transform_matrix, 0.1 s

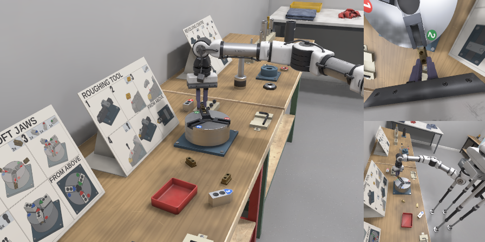R 890 -172 96, -1 3 -100, 86 52 0, 13. Base. Camera 396 1119 688, 37 -82 -43, -91 -41 -1
matrix: -0.516 0.856 -0.012 0.890 0.856 0.516 0.029 -0.172 0.031 0.004 -1.000 0.096; gripper: 0.013
base: 0.000 0.000 0.000

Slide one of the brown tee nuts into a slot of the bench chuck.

matrix: -0.516 0.857 -0.012 0.888 0.856 0.516 0.030 -0.170 0.032 0.005 -0.999 0.096; gripper: 0.000
